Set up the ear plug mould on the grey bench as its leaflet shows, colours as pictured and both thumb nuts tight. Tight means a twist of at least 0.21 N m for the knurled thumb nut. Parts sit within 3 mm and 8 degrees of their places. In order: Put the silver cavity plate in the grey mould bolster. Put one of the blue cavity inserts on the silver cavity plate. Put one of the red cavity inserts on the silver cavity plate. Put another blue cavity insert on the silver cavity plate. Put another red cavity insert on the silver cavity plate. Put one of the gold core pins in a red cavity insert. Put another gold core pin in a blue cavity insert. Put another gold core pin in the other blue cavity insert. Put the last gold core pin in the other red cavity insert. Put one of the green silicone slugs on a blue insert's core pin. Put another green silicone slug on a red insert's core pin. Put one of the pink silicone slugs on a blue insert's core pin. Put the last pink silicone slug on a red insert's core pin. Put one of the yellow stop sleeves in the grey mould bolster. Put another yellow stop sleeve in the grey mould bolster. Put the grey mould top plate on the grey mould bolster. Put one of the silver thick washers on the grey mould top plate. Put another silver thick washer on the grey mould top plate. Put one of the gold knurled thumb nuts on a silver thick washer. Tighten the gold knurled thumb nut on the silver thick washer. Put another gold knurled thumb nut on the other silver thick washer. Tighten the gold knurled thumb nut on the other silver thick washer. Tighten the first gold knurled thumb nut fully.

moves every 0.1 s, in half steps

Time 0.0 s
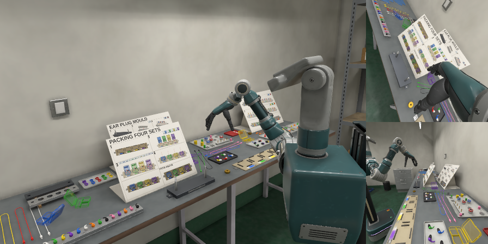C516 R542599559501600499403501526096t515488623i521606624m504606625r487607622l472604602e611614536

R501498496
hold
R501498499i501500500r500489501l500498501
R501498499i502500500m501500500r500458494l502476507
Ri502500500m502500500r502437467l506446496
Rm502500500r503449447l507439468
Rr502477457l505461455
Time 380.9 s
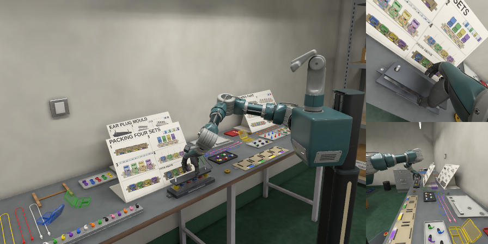C516 R505647543501600500438500579065t515507624i524587625m506587625r490540566l478540559e555577595

R504436498
R503438496l501499501
R504456498
hold
R502494499
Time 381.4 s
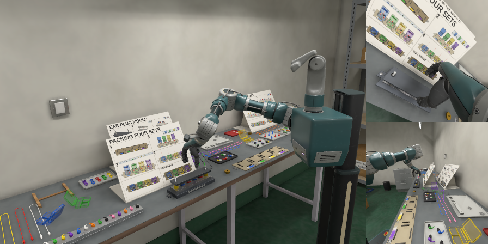C516 R505636543501600500438500579065t515507624i524587625m506587625r490540566l479539560e557570596

hold
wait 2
Rt500498500i499503500m500494499
Rt500492501i497509501m499478490
Rt500486500i494515500m499464472
Rt500485498i494514498m500465460
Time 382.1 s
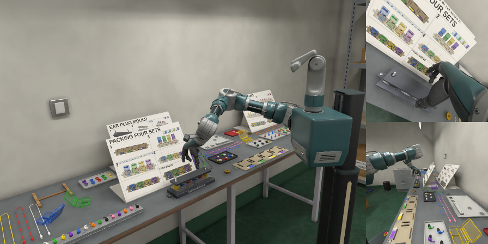C516 R505636543501600500438500579067t515496625i519600626m504556606r490540566l479539560e557570596

Rt500489498i494509498m501480462
hold
hold
Rm500499497
R506500494t500503501i500497501
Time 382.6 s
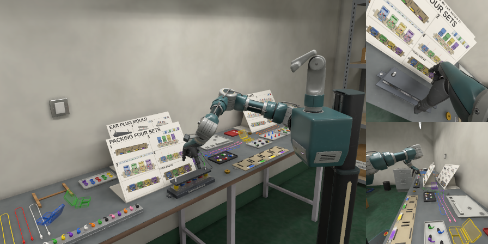C516 R505636543501600500438500579071t515488623i515604624m506544575r490540566l479539560e557570596

R521500480t500508501i500492501
R540500470t500511501i500488501
R562500492t500512501i500490500
R570502533t500510497
R562502578t500511491i500493490e537494582
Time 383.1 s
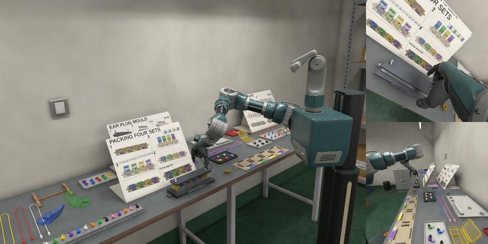C516 R517636544500600500438500579047t515504623i515590625m506543575r490540566l479539560e558570599

R545504603t500512484i500490484e549496596
R537502612t501510485i501490483e560500600
R535504613t501510490i501491490e570506601
R535502613t500502498i500500501m500500499
R535502613t500510497i501492497m500500497r500501498l500501498
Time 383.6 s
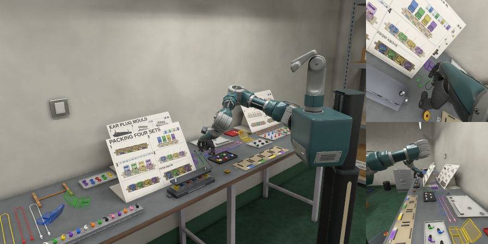C516 R526637573500600500438500579027t516518607i516577610m506543574r490540566l479539560e574571624

R536502610t501504499i501495499m500501500r499500500l500501500
R536502610t500504499i500499498m500500501
R534502611t500498500i500499500r500500501l500500501e605530574
R534504611t500504499i501492498m500500498r500500498l500500499e613530567
R534504611t500498500i500498500m501500500r501500500l500499500
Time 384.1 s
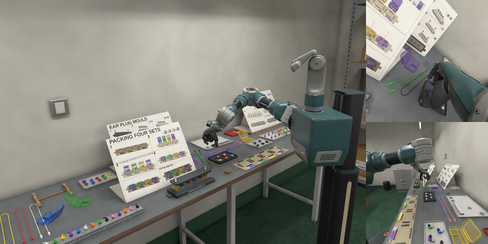C516 R534638602501600500438500579016t517524606i517568606m506544573r490540565l479540559e599578645

R537504612t500502500i500498500
R537502612t500499501i499504501m500500501r500500501
R534502611
R534502611
R534502611
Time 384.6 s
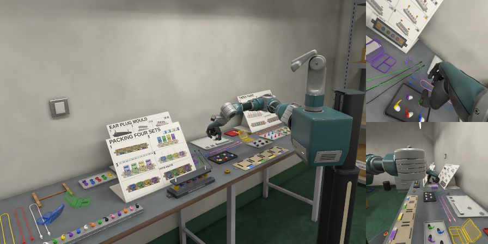C516 R542639631501600500438500579018t517523606i517571607m506543574r490540566l478539560e627591653

R537502612
R535502613e580546494
R535502613500502500500e570544490
R534502611e560538489
R534502611e551528489
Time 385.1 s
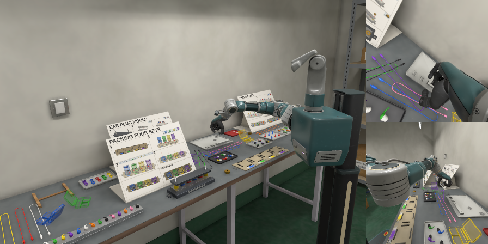C516 R551640660501600500439501579019t517523606i517571607m506543574r490540566l478539560e647601652

R534504611e542526489
R532502612
R528500612
R517502613
R500504611501500502500e480490506
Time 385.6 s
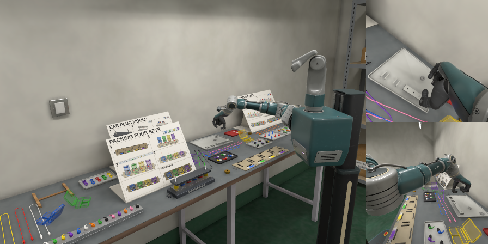C516 R557641690501600500439501579019t517523606i517571607m506543574r490540566l478539560e653604651

R477518598e460482510
R461540580501500502500e443476512
R466570547
R483588518
R498584501
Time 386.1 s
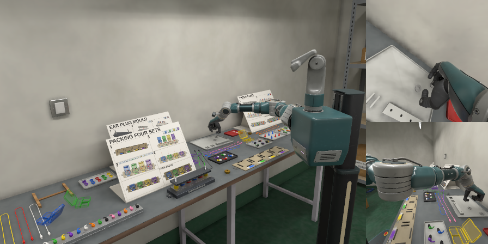C516 R550656704501600500439501579019t517523606i517571607m506543574r490540566l478539560e643599653

R500562496
R500534496
hold
hold
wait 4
R500498496
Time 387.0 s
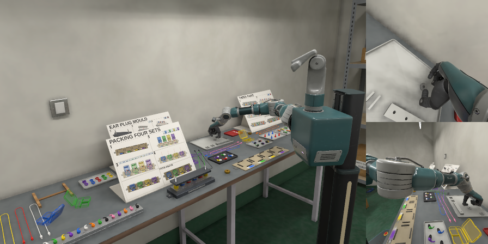C516 R550662704500600500439500579019t517523606i517571607m506543574r490540566l478539560e642599653

hold
hold
hold
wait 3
R509512500
R512526501
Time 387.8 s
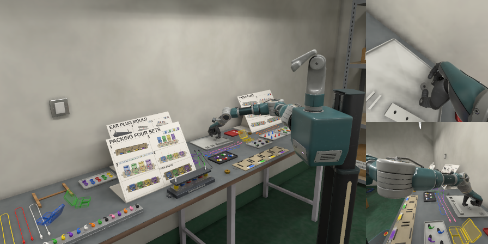C516 R551664704500600500439500579019t517523606i517571607m506543574r490540566l478539560e642598653

R512530501
R504520500e492488502
R504510498e492488502
hold
R503500496
hold
Rt500499500
Rt501505500i501496501
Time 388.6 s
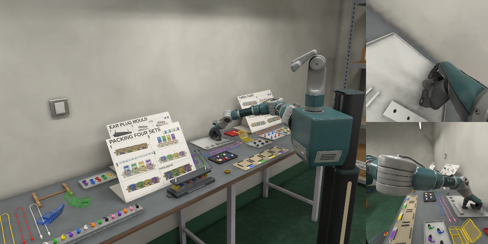C516 R551668704500600500439500579019t517523606i517571607m506543574r490540566l478539560e641597653

hold
Ri501495500
Ri500495500
Ri500495500
Rt500501500i500495500
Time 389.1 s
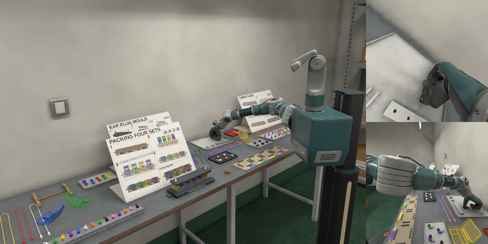C516 R551668704500600500439500579011t517528606i517566607m506543574r490540566l478539560e641597653

Rt500502500i500495500
Rt500503500i501495500
Rt500499500i500499500
Rt500501499i500498499m500500499r500500499l500501499
Rt500503498i500497498m500500497r500500497l501500497
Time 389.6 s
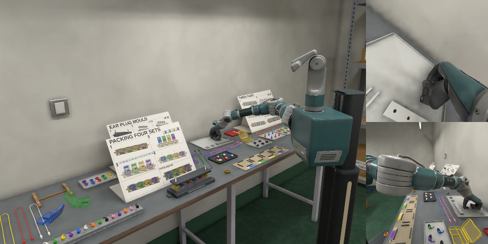C516 R551668704500600500439500579009t517529606i518563608m506543574r490540566l478539559e641597653

Ri501496499l501501497
R501496497m500500497r500500497
R501486497m500500497r500500497l501500498
R501476497t500503499m500500497l500500498
R501468497i500496498m500500497r500500497l500500498
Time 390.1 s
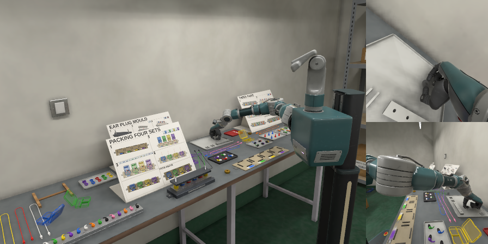C516 R551666704500600500439500579008t518530606i518563608m506543569r490540561l479539555e642597653

R503460496
R503452496m500500497r500501498l500501498
R503456496
hold
R502492499m500501499r500501499l500501499
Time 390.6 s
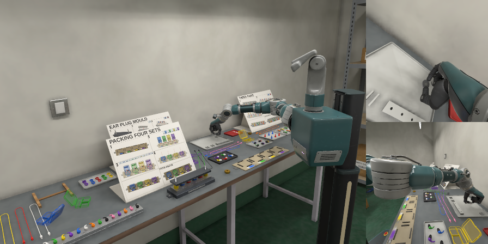C516 R552657704500600500439500579008t517530607i518563608m506543565r490541559l479541553e644598653

hold
hold
Rr499501499
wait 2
R501472497
R505444493
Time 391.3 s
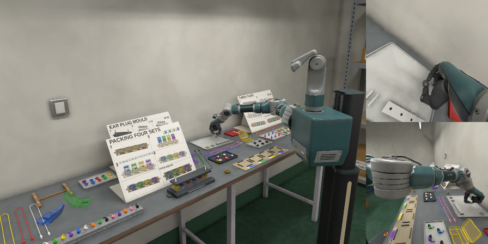C516 R552655705500600500439500579008t517530607i518563608m506544564r490542557l478541552e644598653

R518424475
R536424454e543524491
R554446431
R565476413
R571496403
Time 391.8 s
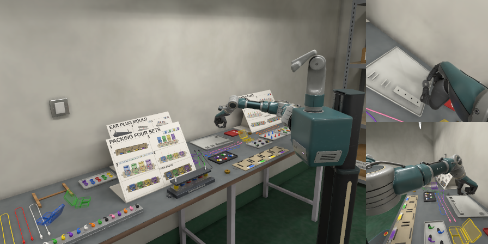C516 R561641692500600501439499579008t517530607i518563608m506544564r490542557l478541552e657603650

R575500402e581532466
R575500402e577534461
R572502401e573530459
R570502402e570524456
R567502401497500499500
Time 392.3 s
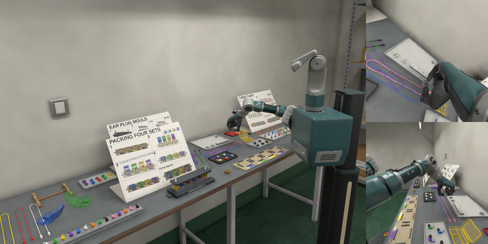C516 R579641668499600501439499579008t517530607i518563608m506544564r490542557l478541552e676610640

R553502395
R531502388e533508476
R495500387e490502507
R459500393497500499500e445488541
R449500421e433480549
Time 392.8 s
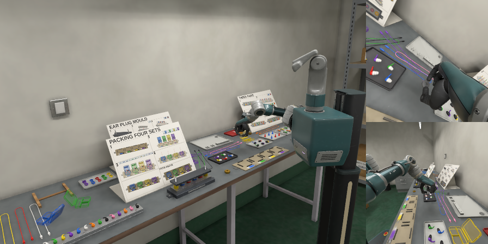C516 R584640642499600500439499579008t517530607i518563608m506544564r490542557l478541552e679611638

R467500459
hold
hold
hold
hold
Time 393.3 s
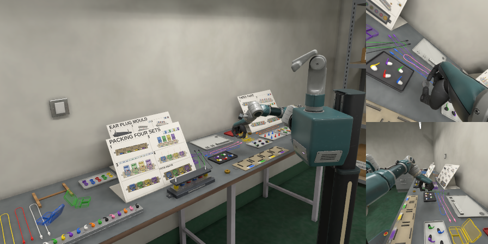C516 R580640637499600499439500579008t517530607i518563608m506544564r490542557l478541552e673609642

hold
hold
hold
R499502498
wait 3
R477498487
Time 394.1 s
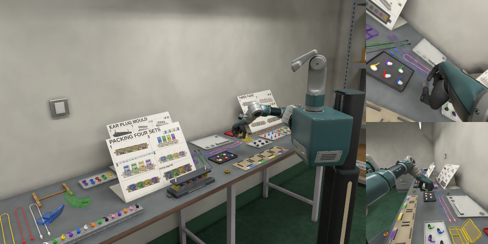C516 R580641637499600499439500579008t517530607i518563608m506544564r490542557l478541552e674609642

R452498473
R424496459
R410496450
R405494440
R409494431502500499500
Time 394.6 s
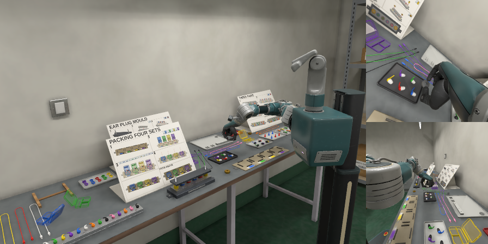C516 R562640627500600499439500579008t517530607i518563608m506544564r490542557l478541552e647599652

R417490420
R425490411
R438488404
R448486398e369442466
R455486395
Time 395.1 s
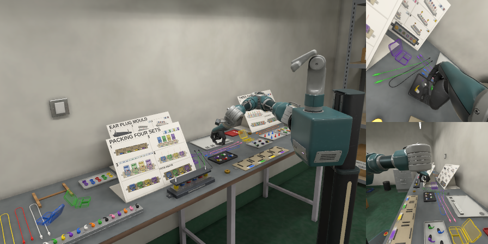C516 R544639604500600500439500579008t518530607i518563608m506544564r490542557l478541552e610584650

R455484395501500502500
R456486392
R456486392
R454488393e401470421
R450490397e411476418
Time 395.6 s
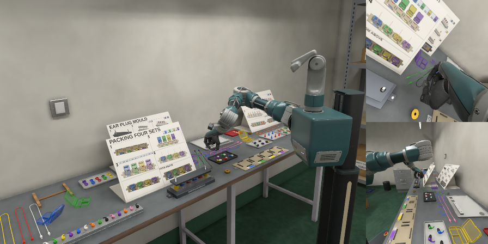C516 R532635577500600500439500579008t518530607i518563608m506544564r490542557l478541552e580574632

R443492401e420482413
R436496405e427490410
R428500411
R422502417
R418506421
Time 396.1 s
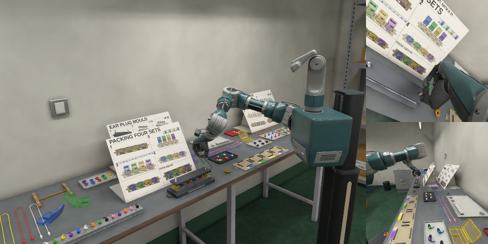C516 R515635554500600500439500579008t518530607i518563608m506544564r490542557l478541552e562571609

R417508424
R415510425e460512408
R415510425
R418512430
R429522438
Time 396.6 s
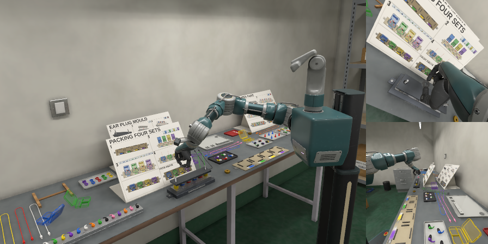C516 R494638534501600500439500579008t518530607i518563608m506544564r490542557l478541552e552575585

R454534461
R480540483
R495528498
hold
hold
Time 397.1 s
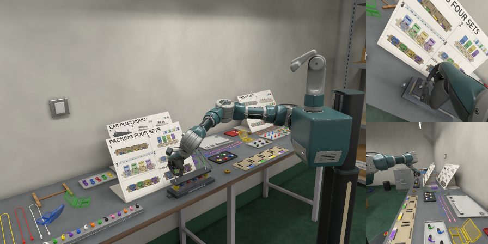C516 R487645529500600500439500579008t518530607i518563608m506544564r490542557l478541552e550581577

hold
hold
hold
R504498500
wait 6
R501508497
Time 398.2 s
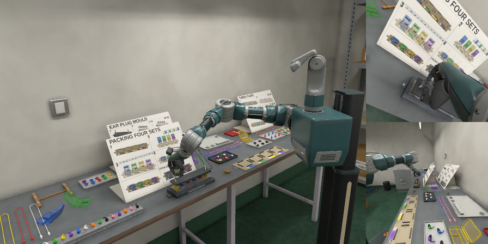C516 R488645529500600500439500579008t518530607i518563608m506544564r490542557l478541552e550581577

R501516497
R501518497
R504514498e498502492
Re499498494
hold
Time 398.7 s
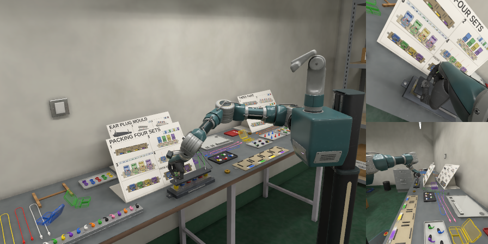C516 R488649529500600500439500579008t517530607i518563608m506544564r490542557l478541552e550581576

hold
R502500499
hold
R502504499
R502512499
R502518499
R501518497
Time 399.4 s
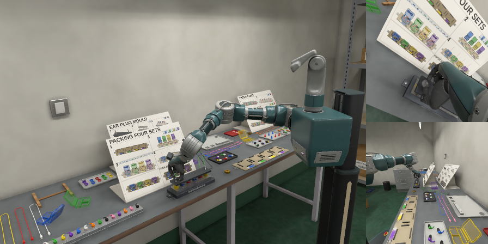C516 R488651529500600500439500579008t517530607i518563608m506544564r490542557l478541552e550583576

R501510497
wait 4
R503500496
hold
R503500496
hold
hold
Rt500501500i500498499
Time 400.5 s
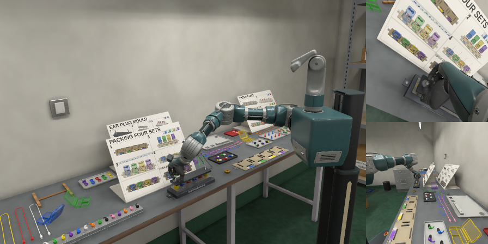C516 R488653529500600500439500579008t517530607i518563608m506544564r490542557l478541552e550584576

Rt500499500i500499500
Ri500501500
Rt500498500i500502500
Rt500497500i500503500
Rt499495500i499505500m500500502r500499502l500499501
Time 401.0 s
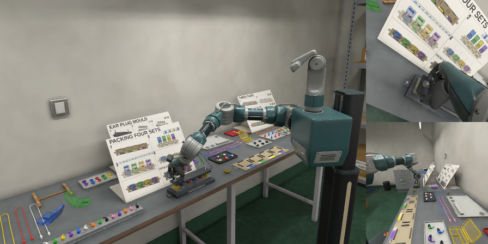C516 R488653529500600500439500579011t517528607i518565608m506544564r490542557l478541552e550584576

Rt499494501i499506500m500499505r500499504
Rt499496500m500500506l501497503
Rt500498500m500500506l501498503
Rm500500505r500500502l501498503
Rr500500502l500501504
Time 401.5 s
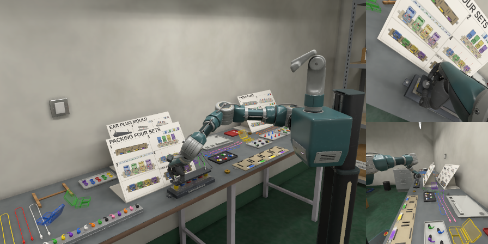C516 R488653529500600500439500579019t516523607i517571608m506544572r490541562l479538556e550584576

Rr500500502l500501503
R502492499r500500502l500501503
R504476498r500500502
R507458505500502500500
R516446517r500499501
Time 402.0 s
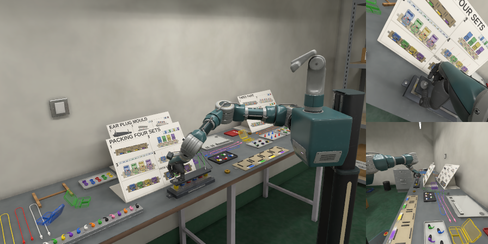C516 R488649529500600500439500579019t516523607i517571608m506544574r490541565l478539560e550582577

R529450541500506500500r500499501
R548466570500508500500e518472577
R560482593500512500500e526474592
R567492600500512500500
R567500600502512499500
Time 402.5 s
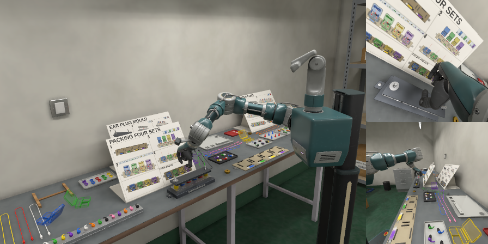C516 R499641547499600500445500584019t516523607i517571608m506544574r490540566l478539560e556575597

R566500599501512497500
R566500599501514497500
R567500600500514500500e558498592
R567500600500512500500e566496590
R567500600502512499500
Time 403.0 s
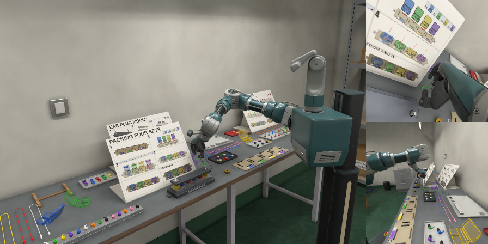C516 R515641573499600500455500589019t516523607i517571608m506544574r490540566l478539560e569575621

R566500599502512499500
R566502599501512497500
R567500600499512498500
R569500599500514500500e598516570
R568500598502512499500
